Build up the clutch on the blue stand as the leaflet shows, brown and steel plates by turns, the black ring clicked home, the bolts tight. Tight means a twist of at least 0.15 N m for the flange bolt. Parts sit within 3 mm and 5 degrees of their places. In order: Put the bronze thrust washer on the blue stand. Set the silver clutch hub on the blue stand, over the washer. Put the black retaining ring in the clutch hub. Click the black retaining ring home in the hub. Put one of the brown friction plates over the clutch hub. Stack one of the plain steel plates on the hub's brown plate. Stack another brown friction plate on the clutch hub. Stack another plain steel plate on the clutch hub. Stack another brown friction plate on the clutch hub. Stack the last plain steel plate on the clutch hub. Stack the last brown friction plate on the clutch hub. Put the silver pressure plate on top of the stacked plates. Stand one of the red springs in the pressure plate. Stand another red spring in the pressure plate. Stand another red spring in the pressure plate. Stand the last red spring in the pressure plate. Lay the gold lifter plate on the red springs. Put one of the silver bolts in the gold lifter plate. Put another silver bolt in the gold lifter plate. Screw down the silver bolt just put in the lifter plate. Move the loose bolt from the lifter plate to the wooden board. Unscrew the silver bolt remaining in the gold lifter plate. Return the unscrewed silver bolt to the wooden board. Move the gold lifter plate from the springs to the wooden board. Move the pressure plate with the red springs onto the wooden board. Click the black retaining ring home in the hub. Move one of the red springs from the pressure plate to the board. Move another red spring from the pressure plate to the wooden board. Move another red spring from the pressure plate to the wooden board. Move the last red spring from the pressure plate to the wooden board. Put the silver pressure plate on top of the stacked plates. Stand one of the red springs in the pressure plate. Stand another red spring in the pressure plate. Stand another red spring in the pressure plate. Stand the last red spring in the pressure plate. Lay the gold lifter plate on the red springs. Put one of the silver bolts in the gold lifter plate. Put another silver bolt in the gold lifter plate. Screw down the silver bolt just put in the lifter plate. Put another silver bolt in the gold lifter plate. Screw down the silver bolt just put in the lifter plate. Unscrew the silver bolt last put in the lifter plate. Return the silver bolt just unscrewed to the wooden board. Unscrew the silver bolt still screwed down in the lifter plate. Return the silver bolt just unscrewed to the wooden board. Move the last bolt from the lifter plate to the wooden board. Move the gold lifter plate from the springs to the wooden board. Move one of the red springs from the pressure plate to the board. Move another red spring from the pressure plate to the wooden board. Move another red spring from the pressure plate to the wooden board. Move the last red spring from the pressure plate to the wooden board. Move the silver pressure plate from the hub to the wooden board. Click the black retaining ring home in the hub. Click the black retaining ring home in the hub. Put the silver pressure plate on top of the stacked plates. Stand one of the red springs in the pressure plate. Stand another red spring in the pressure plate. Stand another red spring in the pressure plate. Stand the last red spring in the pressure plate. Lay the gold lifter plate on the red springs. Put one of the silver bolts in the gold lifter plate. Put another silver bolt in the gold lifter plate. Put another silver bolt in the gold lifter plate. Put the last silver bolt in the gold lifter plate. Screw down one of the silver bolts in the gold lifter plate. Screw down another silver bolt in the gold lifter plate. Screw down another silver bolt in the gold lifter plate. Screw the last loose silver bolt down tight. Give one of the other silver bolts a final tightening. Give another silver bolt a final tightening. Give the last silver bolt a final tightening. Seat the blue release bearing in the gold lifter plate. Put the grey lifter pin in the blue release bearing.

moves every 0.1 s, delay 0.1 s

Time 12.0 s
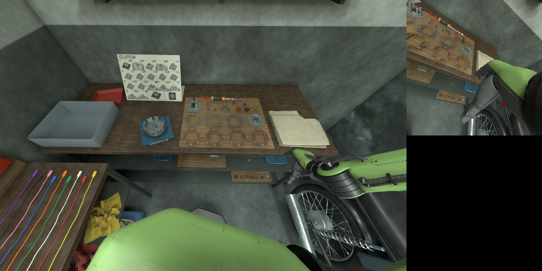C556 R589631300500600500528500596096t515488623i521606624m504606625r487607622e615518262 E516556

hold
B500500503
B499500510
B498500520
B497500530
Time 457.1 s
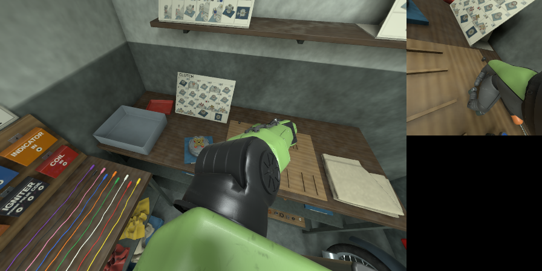C552 R589684389500600500453500588007t517531607i518562608m507543574r490540566e570593322 E434552

Ri500495500
Rt500497500i501495500
Ri500495500
Ri500495500
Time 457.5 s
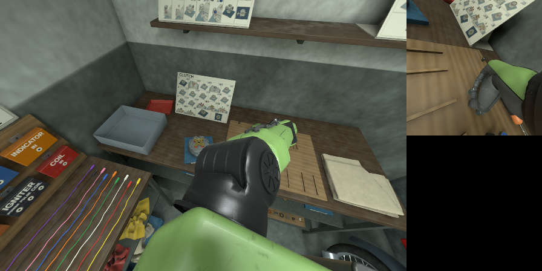C552 R589684389500600500453500588004t517531607i519557608m507543574r490540566e570593322 E434552

Ri500497500
Rt500503499i500498499
Rt501506498i501497497m500500497r500500497
hold
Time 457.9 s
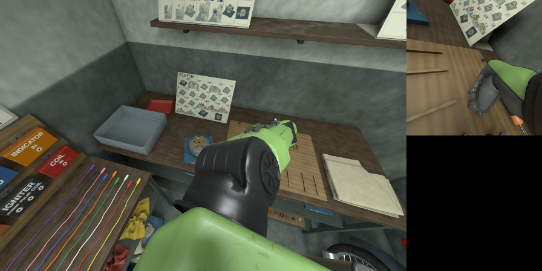C552 R589684389500600500453500588003t517531606i519555608m507543574r490540566e570593322 E434552

Ri501495497m500500497r500500497
Rm500500497r500500497
Rm500500497
Rm500500497r500500497
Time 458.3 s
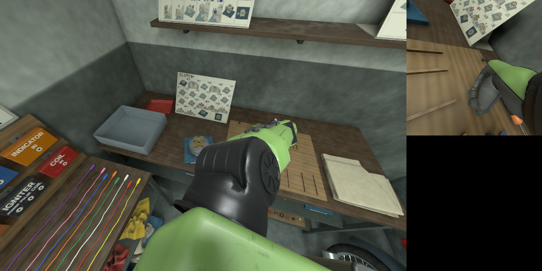C552 R589684389500600500453500588001t518533606i519556608m507543569r490540562e570593322 E434552

hold
Rm500500497r500501497
R500496500
R500489500e500489500
R500483500m500501498r500501498e500484500
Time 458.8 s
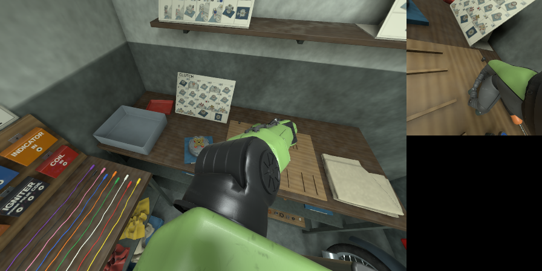C552 R589684389500600500452500588001t518534606i519556608m507543566r490541558e570593322 E434552

R499484499e500485500
R499492499
Rt499502498m500501499r500501499
hold
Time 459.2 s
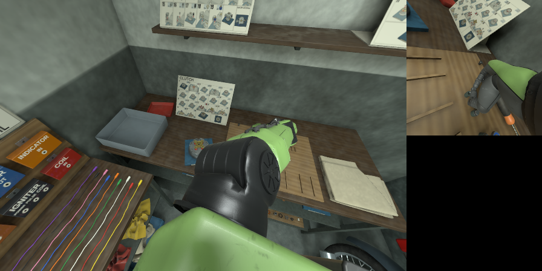C552 R589684389500600500452500588001t518534606i519555608m507544564r490542556e570593323 E434552

hold
hold
R494496500500495500500
R486493502499490501500
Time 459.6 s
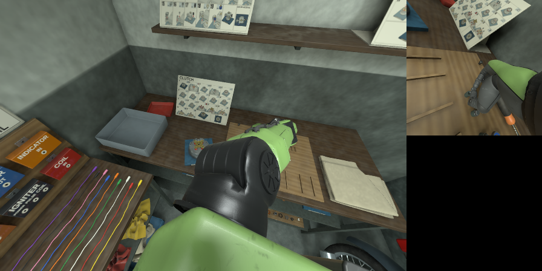C552 R589684389500600500452500588002t518534606i519555608m507545563r490543555e570593322 E434552

R477492503499486501500
R470492503499484501500
R465493501499482500500
R462494499499481500500
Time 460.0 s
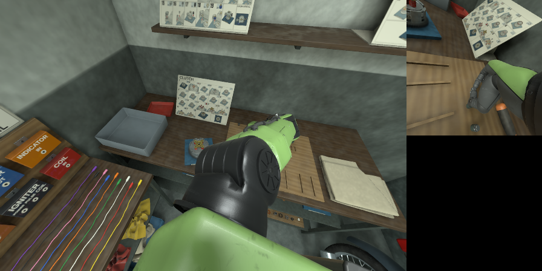C552 R580681390499600498436501577002t518534606i519555608m507545563r490543555e570588325 E434552

R461494498499481501500
R460494498500482501500
R458494497500481501500
R457493495500481501500
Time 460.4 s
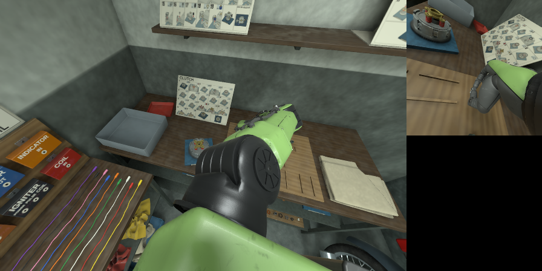C552 R563679390499600497418501557002t518534606i519555608m507545563r490543555e570582330 E434552

R457492494500481500500
R456491493500481500500
R455490491500481501500
R455490490500482501500
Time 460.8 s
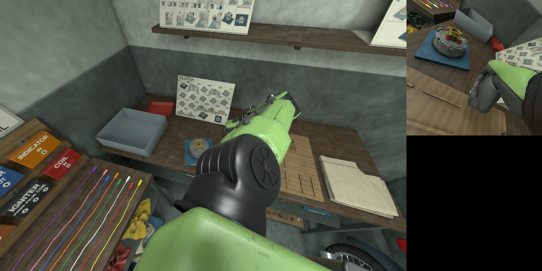C552 R545676387500600498405501531002t518534606i519555608m507545563r490543555e566574336 E434552

R455489490500482500500
R454487489500481500500
R455486487500481500500
R455486486500481501500
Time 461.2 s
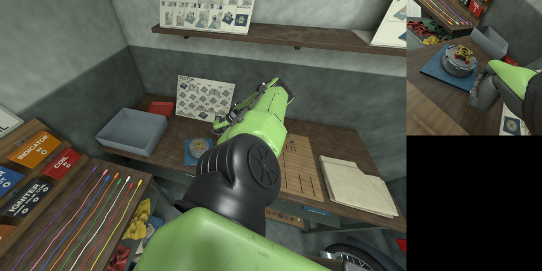C552 R525671383500600498400500503002t518534606i519556608m507545563r490543555e559567343 E434552

R455485486500482501500
R455484485500482500500
R458484485500483500500
R462485486501484500500
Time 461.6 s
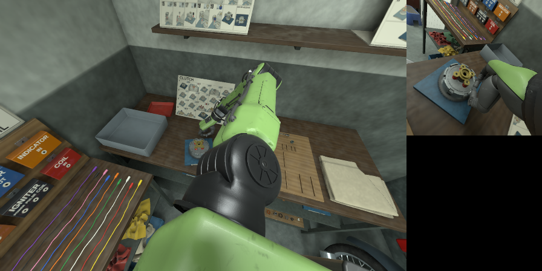C552 R505665377500600499403500475002t518534606i519556608m507545563r490543555e548559349 E434552

R471488489501488501500
R480491492500492501500
R488494494500495500500
R493496497500497500500
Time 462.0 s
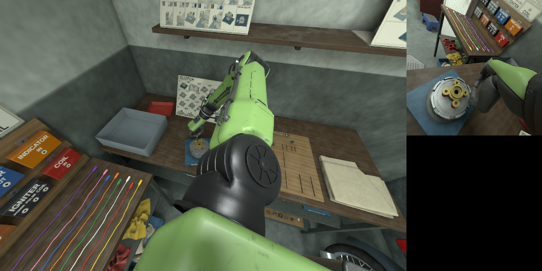C552 R492660372500600500409500458002t518534606i519556608m507545563r490543555e539553353 E434552

Rt498502499i501494497
R499499499
hold
hold
